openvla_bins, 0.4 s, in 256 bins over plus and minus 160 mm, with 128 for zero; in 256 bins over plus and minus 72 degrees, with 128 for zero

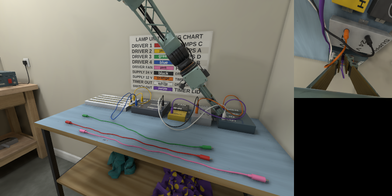R 355 56 669, 62 78 7, 25 -28 93, 12. Camera 1155, 0 -96 -29

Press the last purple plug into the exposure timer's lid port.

128 121 126 128 129 127 1
